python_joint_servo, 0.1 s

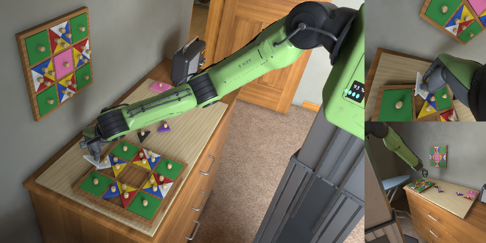R joints 9 39 75 -87 91, 411 -558 85, -1 -2 -100, -15 -99 2, 3, tips 15 34 125, 16 59 126, 6 44 72, -10 40 64. Torso joints 877. Base. Camera 780 87 802, -61 -51 -61, -70 70 11
arm.servo_j([0.152, 0.678, 1.302, -1.520, 1.588])
arm.gripper.move(0.003)
arm.move_thumb(0.015, 0.034, 0.125)
arm.move_index(0.016, 0.059, 0.126)
arm.move_middle(0.006, 0.044, 0.072)
arm.move_ring(-0.010, 0.040, 0.064)
torso.move(0.877)
base.move(0.000, 0.000, 0.000)

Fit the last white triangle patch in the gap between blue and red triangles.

arm.servo_j([0.122, 0.681, 1.336, -1.587, 1.673])
arm.gripper.move(0.000)
arm.move_thumb(0.015, 0.036, 0.124)
arm.move_index(0.016, 0.058, 0.125)
arm.move_middle(0.006, 0.043, 0.072)
arm.move_ring(-0.010, 0.040, 0.065)
